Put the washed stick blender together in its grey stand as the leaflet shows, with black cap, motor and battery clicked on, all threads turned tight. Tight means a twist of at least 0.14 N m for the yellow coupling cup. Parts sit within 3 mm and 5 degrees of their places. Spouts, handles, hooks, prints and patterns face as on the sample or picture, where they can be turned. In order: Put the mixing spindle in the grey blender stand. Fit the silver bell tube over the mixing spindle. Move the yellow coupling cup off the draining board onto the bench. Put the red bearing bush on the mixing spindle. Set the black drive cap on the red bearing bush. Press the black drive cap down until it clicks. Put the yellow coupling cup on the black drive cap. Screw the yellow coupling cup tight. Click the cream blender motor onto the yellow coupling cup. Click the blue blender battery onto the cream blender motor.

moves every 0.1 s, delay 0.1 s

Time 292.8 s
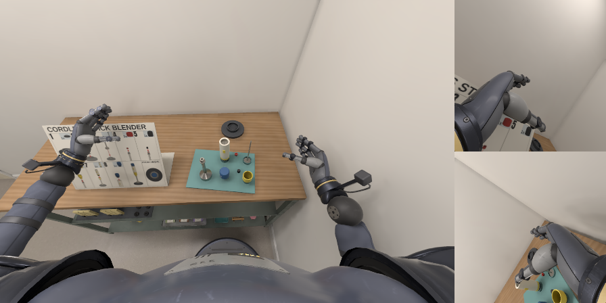C555 R555606330427502568567518572096t515488623i521606624m504606625r487607622l472604602e579620202 L402594345590494544542543420096t515512623i521394624m504394625r487393622l472396602e376598228

hold
R497500500
R492500501
R486499504
R481499506
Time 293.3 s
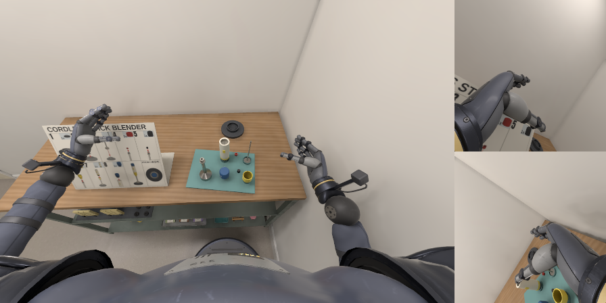C555 R553606330427502568567518572096t515488623i521606624m504606625r487607622l472604602e577621202 L402594345590494544542543420096t515512623i521394624m504394625r487393622l472396602e376598228

R478500503
R478500497
R481500494
R485500495
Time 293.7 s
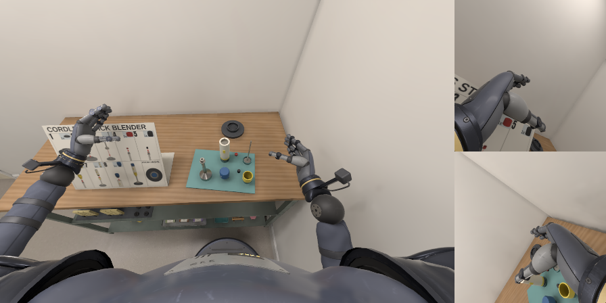C555 R544605330427502568567518572096t515488623i521606624m504606625r487607622l472604602e567625204 L402594345590494544542543420096t515512623i521394624m504394625r487393622l472396602e376598228

R491500498
hold
R500500500
hold
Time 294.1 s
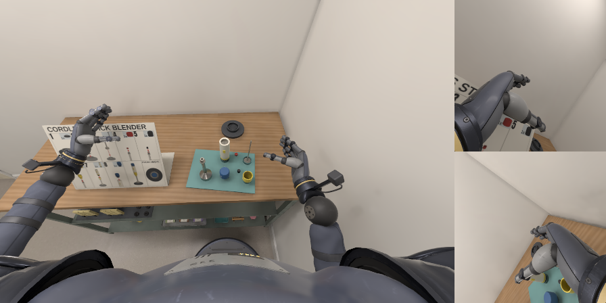C555 R540606330427502568567518572096t515488623i521606624m504606625r487607622l472604602e562625203 L402594345590494544542543420096t515512623i521394624m504394625r487393622l472396602e376598228

hold
R500498500 L500497500
R500492500e502492500 L500492500e500492500
R500485500e502483500 L500485500e501484500
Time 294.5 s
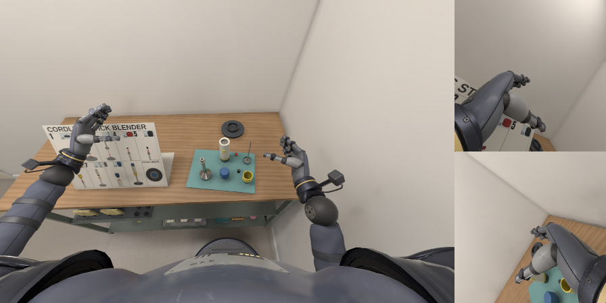C555 R540605330427502568567518572096t515488623i521606624m504606625r487607622l472604602e562625203 L402593345590494544542543420096t515512623i521394624m504394625r487393622l472396602e376598228

R501479500e500479500 L501479499e500479500
R501475500e498480502 L501474499e499477499
R500474500e499480502 L500474500e499477500
R500477500e500479500 L500478500e499478500
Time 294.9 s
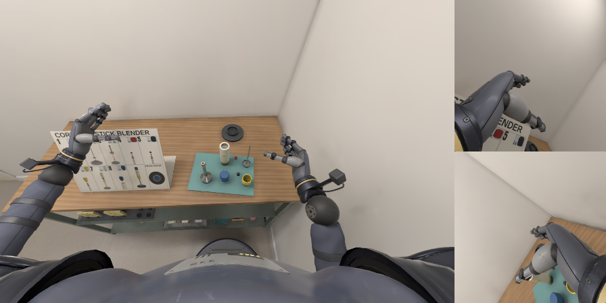C555 R540604330427502568567518572096t515488623i521606624m504606625r487607622l472604602e562626203 L402592345590494544542543420096t515512623i521394624m504394625r487393622l472396602e375599228

R500480500e500479499 L500481500e500479500
R500481500e500479499 L500480500e500480500
R500481500e500479499 L500480500e500480500
R500479500e500479500 L500479500e500480500
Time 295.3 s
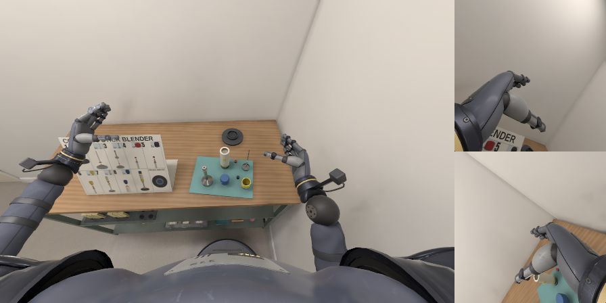C555 R540604330427502568567518572096t515488623i521606624m504606625r487607622l472604602e562626203 L402592345590494544542543420096t515512623i521394624m504394625r487393622l472396602e375598228

R500480500e501479500 L500480500e500480500
R500484500e502479498 L500484500e501482501
R500491500e502484497 L500491500e502488501
Re500493498
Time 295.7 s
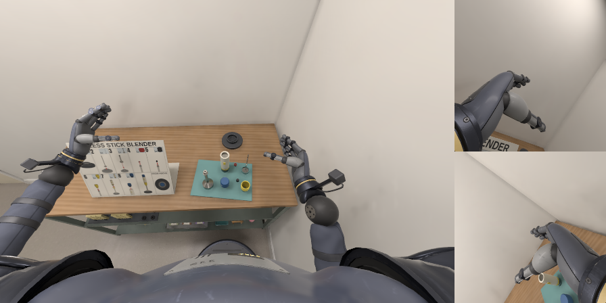C555 R540605330427502568567518572096t515488623i521606624m504606625r487607622l472604602e562626203 L402593345590494544542543420096t515512623i521394624m504394625r487393622l472396602e376599228

hold
hold
R500499500
hold
B500500503
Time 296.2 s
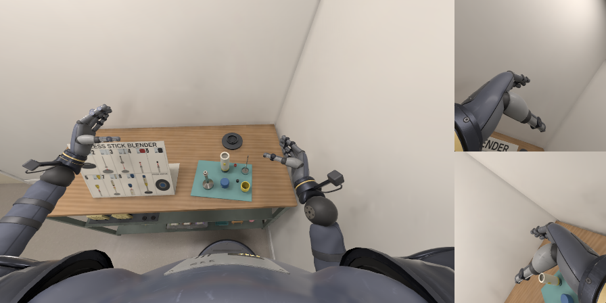C555 R540606330427502568567518572096t515488623i521606624m504606625r487607622l472604602e562625203 L402594345590494544542543420096t515512623i521394624m504394625r487393622l472396602e376598228

B500500514
B500500529
L499500499 B500500543
B500500554
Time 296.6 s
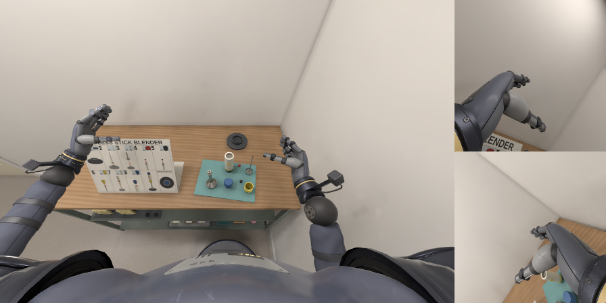C555 R540606330426502568567518572096t515488623i521606624m504606625r487607622l472604602e561625201 L402594345590494544542543420096t515512623i521394624m504394625r487393622l472396602e376598230

R498500500 L498500499 B500500563
B500500569
B500500571
L500500499 B500500570
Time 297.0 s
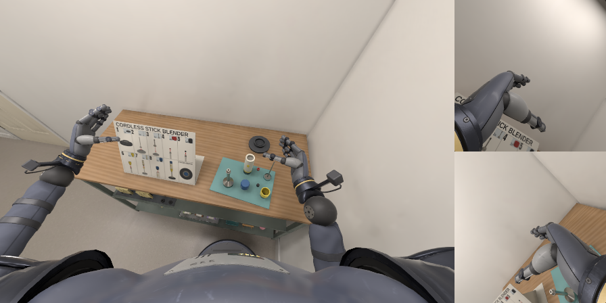C555 R540606330426502568567518572096t515488623i521606624m504606625r487607622l472604602e561625201 L402594345590494544542543420096t515512623i521394624m504394625r487393622l472396602e376598231

B500500566
B500500559
L501499500 B500500549
B500500537
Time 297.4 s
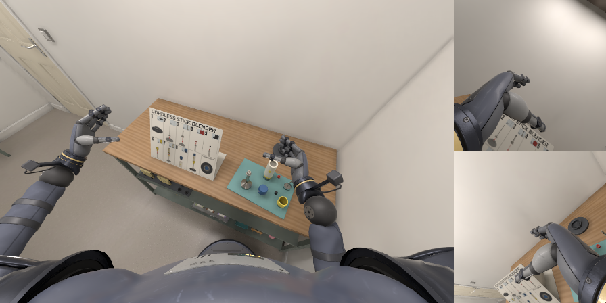C555 R540606330427502568567518572096t515488623i521606624m504606625r487607622l472604602e562625202 L402594345590494544542543420096t515512623i521394624m504394625r487393622l472396602e376598230

R502500500 L502499501 B500500522
B500500508
R502500500 L502500502
hold
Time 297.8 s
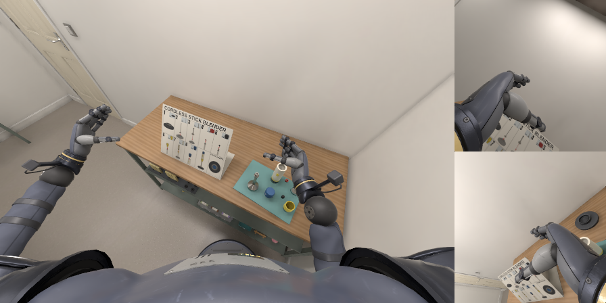C555 R540606330427502568567518572096t515488623i521606624m504606625r487607622l472604602e562625203 L402594345590494544542543420096t515512623i521394624m504394625r487393622l472396602e376598228

hold
hold
hold
Rm500498500
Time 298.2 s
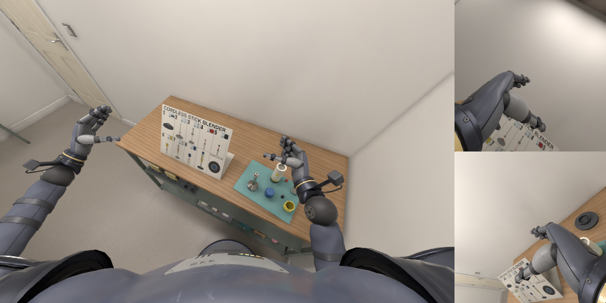C555 R540606330427502568567518572096t515488623i521606624m504606625r487607622l472604602e562625203 L402594345590494544542543420096t515512623i521394624m504394625r487393622l472396602e376598228

Ri498500500m500481499r500489501l500498501
Ri496500500m500456485r500458494l502476507
Ri495500500m502446462r502437467l506446496
Rm502461457r503451448l507440468
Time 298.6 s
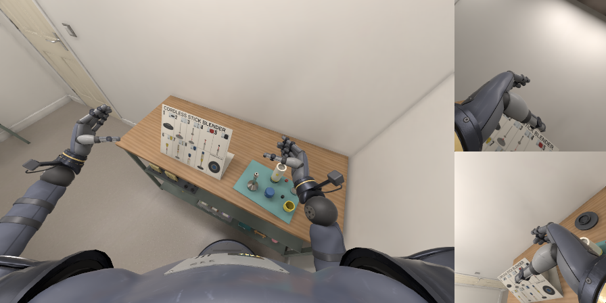C555 R540606330427502568567518572085t515488623i518605624m504571616r487575619l473588608e562625203 L402594345590494544542543420096t515512623i521394624m504394625r487393622l472396602e376598228

Ri498500500m502484470l505463455
Rl501490466
Rm500499494
Rt500501500i500499500m500500496r500501495l500501494
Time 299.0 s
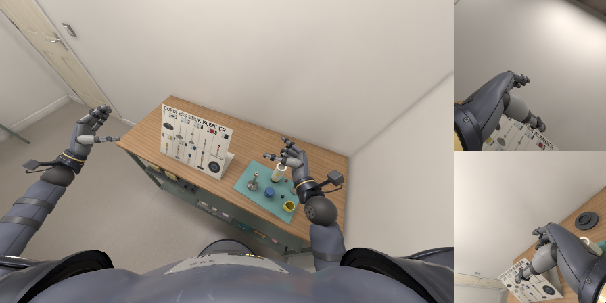C555 R540606330427502568567518572072t515488623i515605624m506544578r490539571l479538564e562625203 L402594345590494544542543420096t515512623i521394624m504394625r487393622l472396602e376598228

R502503500t500509501i500491501m500500497
R506507499t500514501i500488501
R512513498498501498500t500514499i500485495
R518521496496502495500t500512493i500486489
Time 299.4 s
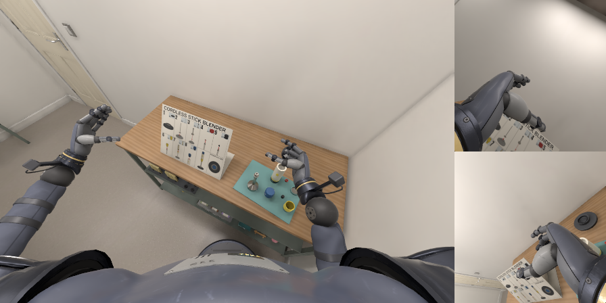C555 R542608329427503568567518572055t515499624i515594625m506544574r490540566l479539560e564624202 L402594345590494544542543420096t515512623i521394624m504394625r487393622l472396602e376598228

R522525495494503491500t500513485i500487483
R523524495491503488500t501510485i501489488
R523523495489504487500t501511489i501490494e513496497
R523524495489505487500t501511495i501490499e519494498
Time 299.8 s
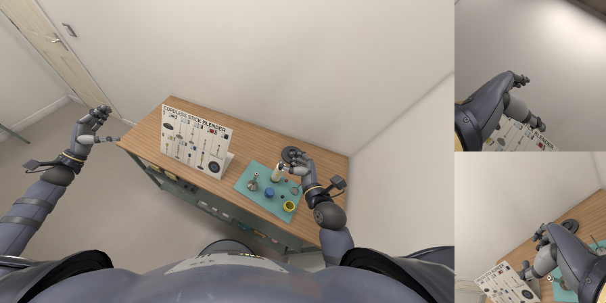C555 R551619328431521570573516567030t516515609i516576608m506544574r490540566l479539560e568622199 L402594345590494544542543420096t515512623i521394624m504394625r487393622l472396602e376598228

R525523495488505487500t501509498i501495500e516495499
R526522495488505487500t501509500i501495500e508498501
R525522494488505487500t500502500i501497499
R525522494487504487500t500506497i502488495m500500497r500500498l500501498
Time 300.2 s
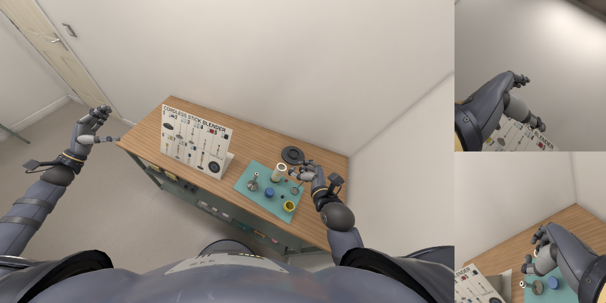C555 R563630325443546568580512559014t517527606i518567608m506544574r490540566l479539560e575620198 L402594345590494544542543420096t515512623i521394624m504394625r487393622l472396602e376598228

R525521494487504487500t500500499i500498500m501500500r500499500l500501500e500503505
R526521494487505488500t500501501m500500501r500500501e497504507
R526521494486505488500t501506499i501495499m500500501r500500499l501500500
R525522495486505488500t502516493i503485492m500500497r500500497l501500497
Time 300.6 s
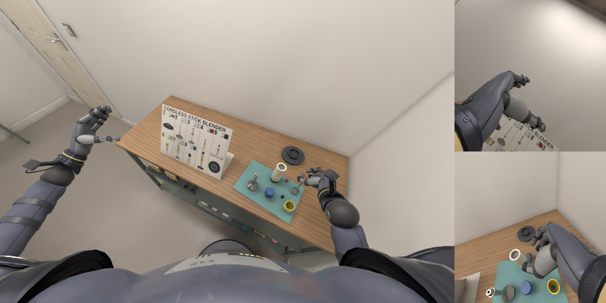C555 R575641322458568560586507551009t517529606i518564607m506544574r490540566l478540560e575621200 L402594345590494544542543420096t515512623i521394624m504394625r487393622l472396602e376598228

R524524496486505489500t500499500i499502501m500500501r499500500l500499500
R522526497485504490500m500500501r500500502
R518527500486504490500t499491504r500500502l500500502
R514529502487504491500i499504501
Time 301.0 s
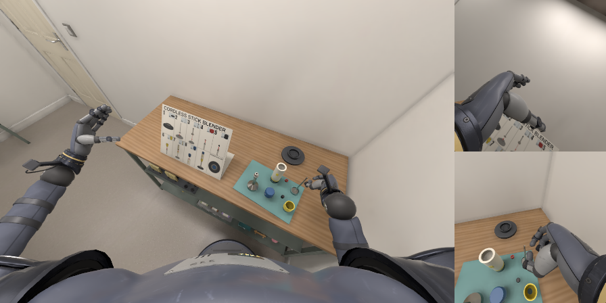C555 R586652320475585545590503544007t518531605i518562607m506544574r490540566l478539559e577623205 L402594345590494544542543420096t515512623i521394624m504394625r487393622l472396602e376598228

R509530505488504492500e498508520
R504532507491503494500e497508519
R501527507495502497500
R499518505498501499500
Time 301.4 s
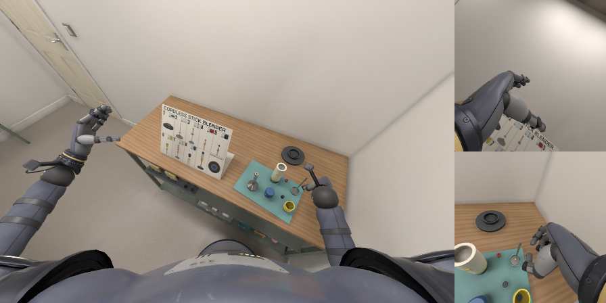C555 R590666321486594532592500540010t517530606i518565608m506544574r490540566l479539560e576626214 L402594345590494544542543420096t515512623i521394624m504394625r487393622l472396602e376598228

R499509503
hold
hold
R500500500
hold
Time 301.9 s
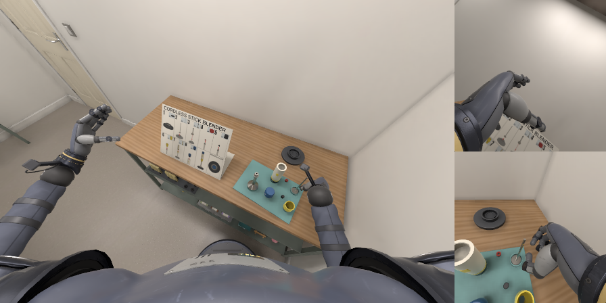C555 R589670323486594532592500539010t517530606i518565608m506544574r490540566l479539560e574628216 L402594345590494544542543420096t515512623i521394624m504394625r487393622l472396602e376598228

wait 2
R500503501
R499508504
R499514508
R499519510500499500500
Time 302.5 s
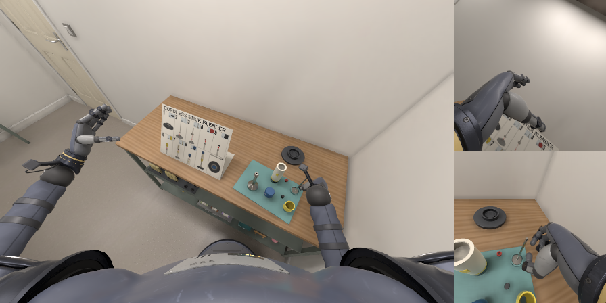C555 R589672324486594532592500539010t517530606i518565608m506544574r490540566l479539560e573628217 L402594345590494544542543420096t515512623i521394624m504394625r487393622l472396602e376598228

R499519509e499502510
R498517507t500504500i500496500e504500508
R499512505t500505500e505500506
R499508502i501495500e502501504
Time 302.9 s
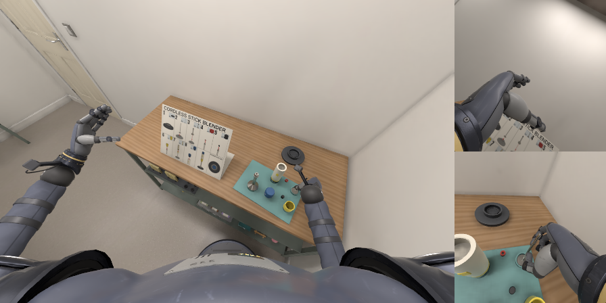C555 R588680328486594531592500540007t517531606i518563608m506544574r490540566l479539560e573629221 L402594345590494544542543420096t515512623i521394624m504394625r487393622l472396602e376598228

Ri501495500
R500501500i501495500
Rt500501500i500495500
Rt500502500i500495500
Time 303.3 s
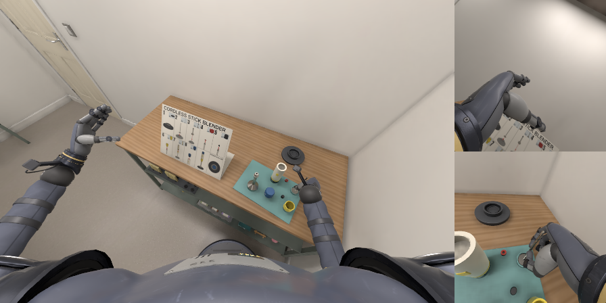C555 R588682328486594532592500540001t517535606i519557608m506544574r490540566l479539560e574629222 L402594345590494544542543420096t515512623i521394624m504394625r487393622l472396602e376598228

Rt500503500i500495500
Rt500501500
Rt500501499i500498499r500500499l500500499
Rt501502498i501498497m500500497r500500497l500500497
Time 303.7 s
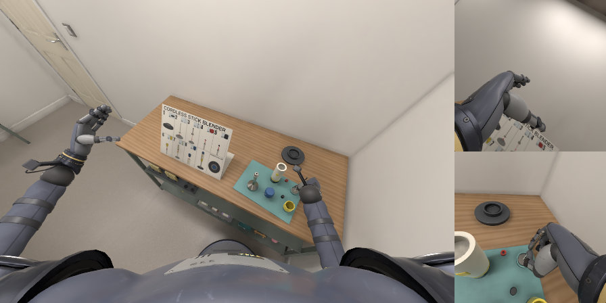C555 R588682328486594532592500540000t517536607i519553609m506544574r490540566l479539560e574629222 L402594345590494544542543420096t515512623i521394624m504394625r487393622l472396602e376598228

hold
Rt501504498i501496498m500500497r500500497l501501497
Rt500504499m500500497r500500497
Rm500500497r500500497l501501498
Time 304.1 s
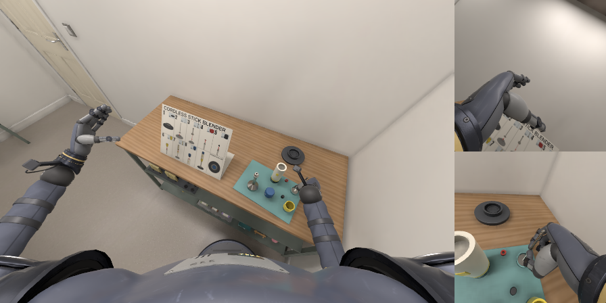C555 R588682328486594532592500540000t518536606i519553607m506544571r490540563l479540556e574629222 L402594345590494544542543420096t515512623i521394624m504394625r487393622l472396602e376598228

Rm500500497l500500498
Rm500500497r500501498l500500498
hold
hold
Rm500501499r500501499l500501499
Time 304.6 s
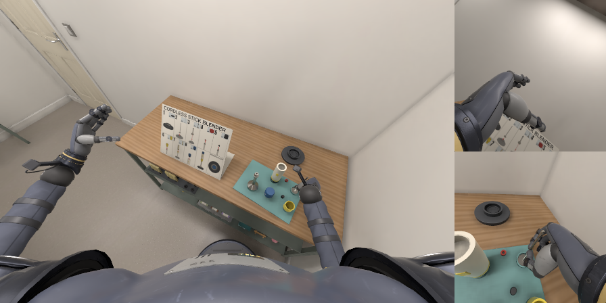C555 R588682328486594532592500540000t518536606i519553608m507544566r490541559l479541553e574629222 L402594345590494544542543420096t515512623i521394624m504394625r487393622l472396602e376598228

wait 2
R500496500
R500491500
R500486500
R501483501
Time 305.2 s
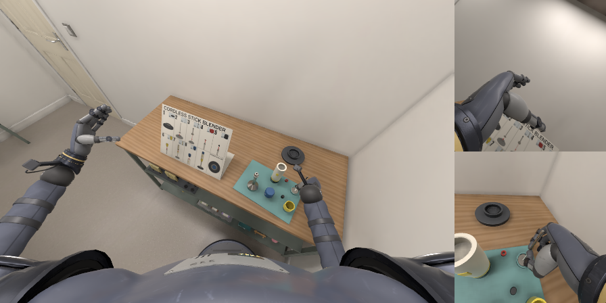C555 R588680328486594532592500540000t518536606i519553608m507545565r490541559l478541553e574629222 L402594345590494544542543420096t515512623i521394624m504394625r487393622l472396602e376598228

R502483506
R503484514500501499500
R506486526500503499500
R507488537500504499500e500504539
